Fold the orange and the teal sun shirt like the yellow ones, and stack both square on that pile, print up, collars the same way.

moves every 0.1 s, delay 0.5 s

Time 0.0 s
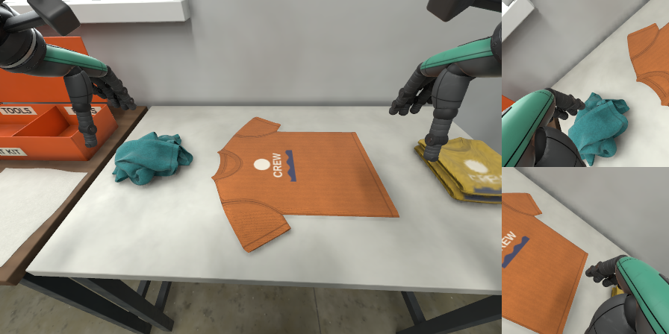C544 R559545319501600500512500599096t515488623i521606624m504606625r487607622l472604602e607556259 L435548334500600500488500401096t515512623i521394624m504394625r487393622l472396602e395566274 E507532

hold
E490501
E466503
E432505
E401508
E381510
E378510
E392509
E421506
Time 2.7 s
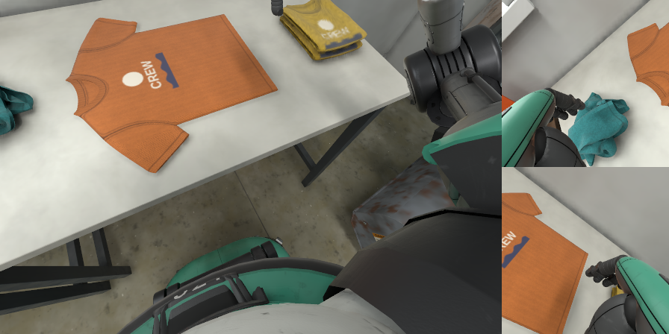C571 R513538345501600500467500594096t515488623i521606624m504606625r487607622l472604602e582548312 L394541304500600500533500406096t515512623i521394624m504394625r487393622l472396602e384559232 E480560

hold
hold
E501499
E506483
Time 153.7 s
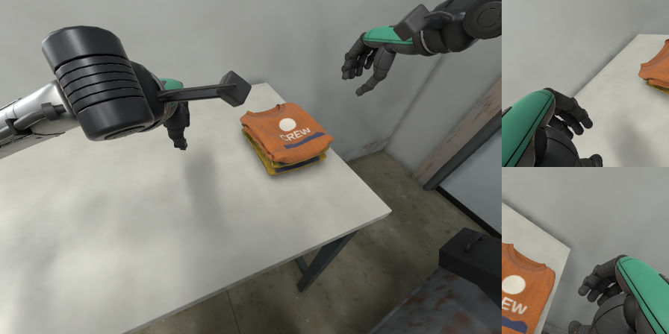C548 R555551359492597525469474591033t515523624i521571625m504571626r487571622l472573609e615545264 L468560327496597525515526404034t515478624i521429625m504429625r487429622l473426609e395548274 E496536

R499514499496491501500i500502500m500502500 L530507507498502497500
R499513498496491501500 L530507507498502497500r500499500e522502515
R499512497496491501500 L530507507498502497500e521501514
R499512497496491501500 L529506507498502496500
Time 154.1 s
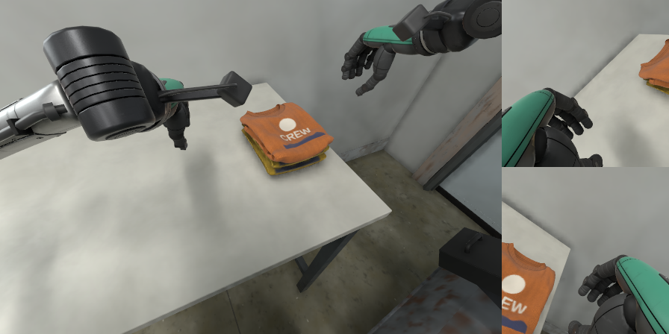C548 R555552359491597524467475591034t515522624i521571625m504572625r487572622l472574609e615545264 L470560327497597525515525404034t515478624i521428625m504429625r487428622l473426609e397548275 E496536

R499512498496491501500 L529507507497502496500
R499513498496491501500 L529507507497502496500
R499513498496491501500 L529507507498502496500
R498512498496491501500 L529507507498502496500
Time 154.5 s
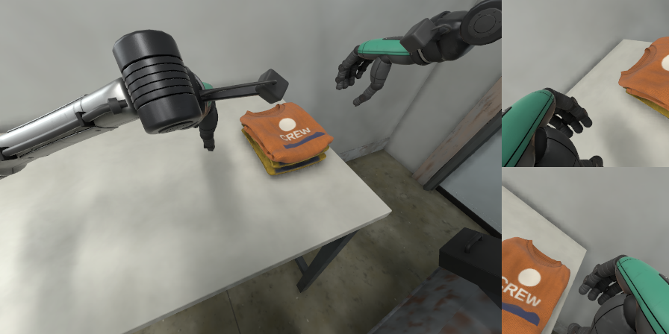C548 R554558358487598516455479587038t515520624i521573625m504574625r487574622l472576609e615547263 L483563330502598521513521403038t515480624i521427625m504426625r488426621l473425609e406549281 E496536

R498512498496491501500 L529507507498502497500
R499513498496491501500 L529507507498502497500e522500507
R499513498496491501500 L530506507498502496500e521499506
R498513498496492500500 L528506507498501496500
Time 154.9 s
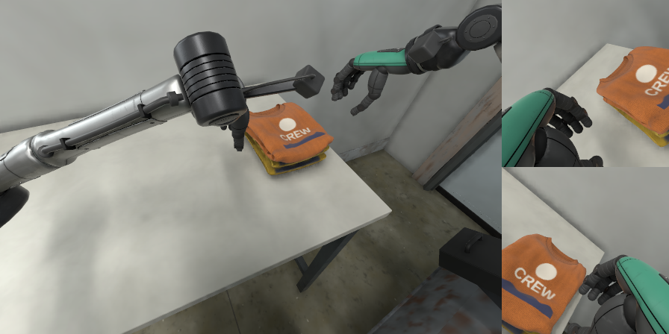C548 R553563357484598508444484581038t515520624i521573625m504574625r487574622l472576609e614549264 L496566333508598517511516402038t515480624i521427625m504426625r488426621l473424609e416552285 E496536

R496513499496494499500 L519509506497501498500
R493512500496497498500 L509512506496502499500
R492511501497499496500 L505512506496502499500
R491511500497499496500 L504512506496501499500
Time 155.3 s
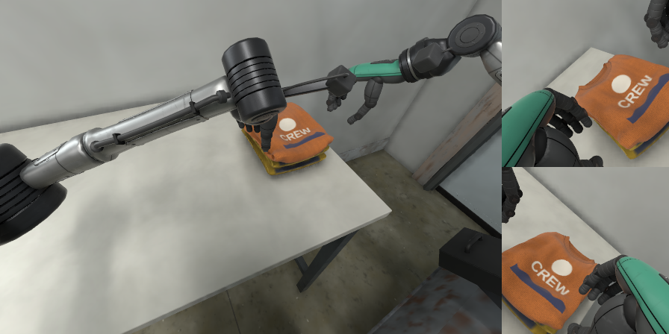C548 R553569356481598500433487573038t515520624i521573625m504574625r487574622l472576609e612551267 L509570336513598513509512401038t515480624i521427625m504426625r488426621l473424609e426552289 E496536

R492512500497498497500 L505512506496501499500
R493511500497498497500 L505511506496502499500
R496507500 L503506504
R498502500
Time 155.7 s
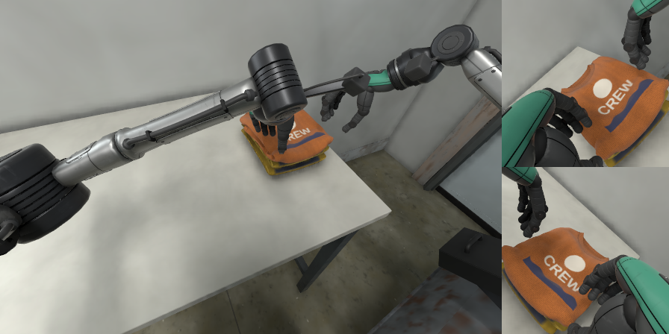C548 R550575355485599493429494570038t515520624i521573625m504574625r487574622l472576609e609553270 L515574339515599507507506400038t515480624i521427625m504426625r488426621l473424609e431554289 E496536

L500499499500500500500
hold
R500500500 L500500500
R499504500 L500504500
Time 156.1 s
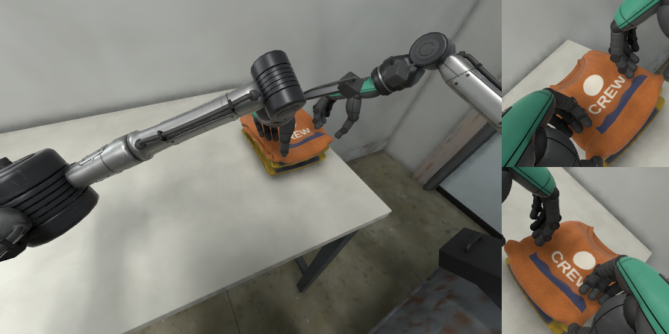C548 R548579355489599489427500568038t515520624i521573625m504574625r487574622l472576609e606554272 L517579341516599501505500400038t515480624i521427625m504426625r488426621l473424609e433555289 E496536

R498507500500499500500 L500508500
R497509500 L501510499500501501500
R498509501500498500500 L501510499
R498509501 L501510499500501500500
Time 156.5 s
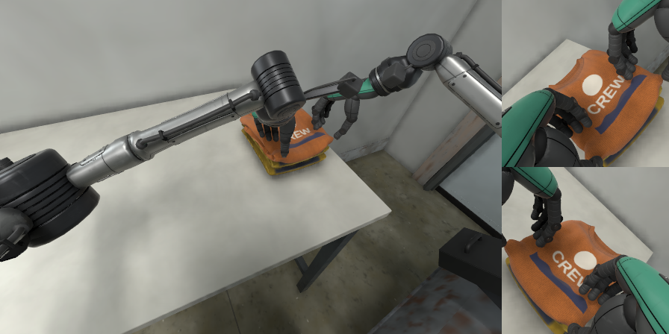C548 R548579355489599489427500568038t515520624i521573625m504574625r487574622l472576609e606554273 L517579341516599501505500400038t515480624i521427625m504426625r488426621l473424609e433555289 E496536

R498508501500499500500 L501509500
R498507500 L500507500
R499505500 L500505500
R500505500 L500505500
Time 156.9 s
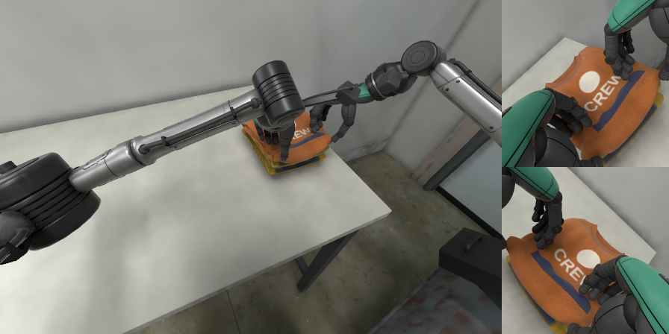C548 R547583356489599489426500567038t515520624i521573625m504574625r487574622l472576609e605555273 L518583341515599501504500400038t515480624i521427625m504426625r488426621l473424609e433557288 E496536

R500505500 L500505500
R500505499 L500505499
R500505499 L500505499
R500505500 L500505500
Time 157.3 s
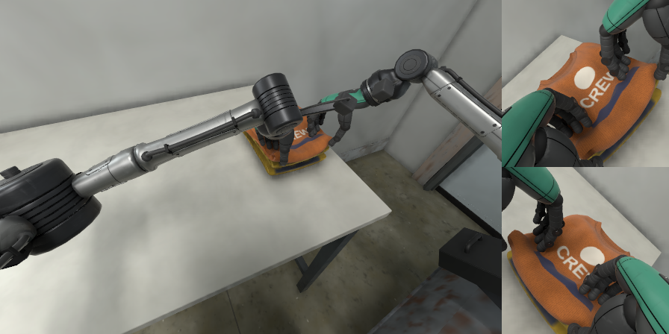C548 R546586356489599488425500566038t515520624i521573625m504574625r487574622l472576609e605556273 L518586341515599501503500400038t515480624i521427625m504426625r488426621l473424609e433559288 E496536

R500506500m501501500 L500506500m500500501
L500506500i499500500
Le499498501
Rm500502501
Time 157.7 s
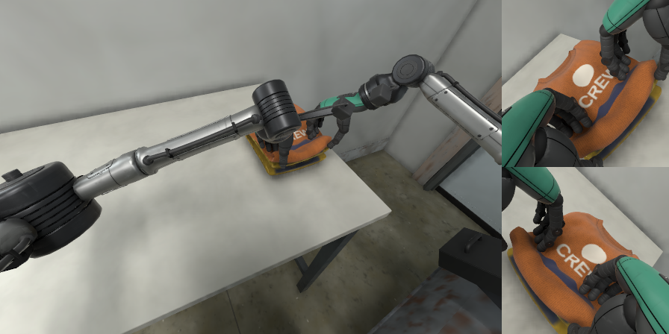C548 R546588356489599489425499566038t515520624i521573625m504573625r487574622l472576609e605557273 L518588341515599501503500400038t515480624i521427625m504426625r488426621l473424609e432560287 E496536

R500505500i500501501m500502502 Li500499501
Lm500499502r499500501
hold
Rt500502500i500497500m500500501r500497500l500496500 Lt500498500i500503500m500501501r500502500l500503500
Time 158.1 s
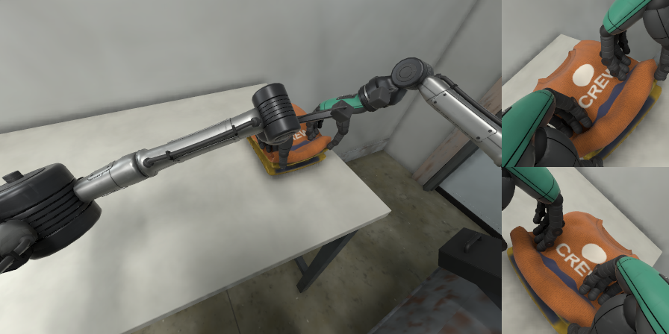C548 R546589356489599490425499566038t515520624i521573625m504573624r487574622l472576609e605557273 L518588342516599502503501400038t515480624i521427625m504427624r488426621l473424609e432559288 E496536

Rt500505500i500493500m500496501r500495500l500494500 Lt500496500i500507499m500505500r500506500l500505500
R500505500498499499500r500495500 Lt500496500l500505500
Ri500493500m500496501r500495500l500495500 Lt500496500i500506499m500504500r500505500l500505500
Rt500504500i500492499m500496500r500495500l500495500 Lt500496500i500505500m500504500r500506500l500505500
Ri500492499m500496500r500495500l500495500 Lr500506500l500505500
Rt500504500i500492499r500495500l500495500 Lt500496500i500504500m500504500r500506500l500505500
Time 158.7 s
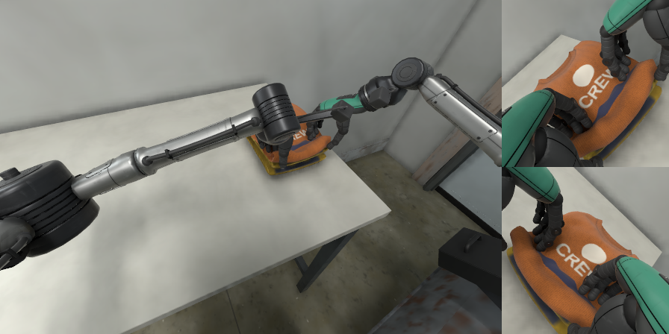C548 R546588357489599490425498566036t515521624i521572626m504572625r487573622l472574609e605557273 L518588342515599502503502400036t515479624i521428626m504428625r487427622l473426609e432559288 E496536

Rt500504500i500493499m500501500r500494500l500495500 Lt500496500i500505500m500504501r500506500l500505500
Rt500504500i500494500m500502501r500494500l501495500 Lt500496500i500506500r500506500l500505500
Rt500504500i500493500r500494500l501495500 Lt500496500i500506500m500504501r500506499l500505500
Rt500505500i500498499r500494500l500495500 Lt500496500i500507499m500505500r500507499l500505500
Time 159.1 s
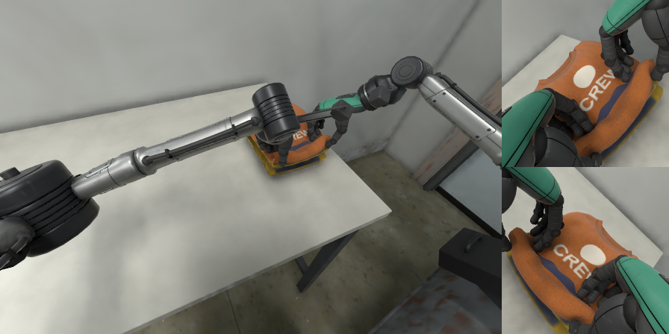C548 R546588357489599489425499566026t515525624i521565626m504568625r487566622l472568609e605557273 L518588342516599502503502400027t515474624i521434625m504431625r487433622l473432609e432559288 E496536

Rt500505500r500494500l500496500 Lt500496500i500508499m499500500r500507499l500505500
Rt500505500r500494500l500496500 Lt500495500i500508499l500505500
Rt500506500r500494499l500495500 Lt500495500i500506499m500499500r500505500l500505500
Rt500506500r500493499 Lt500494500i500502499r500505500l500505500
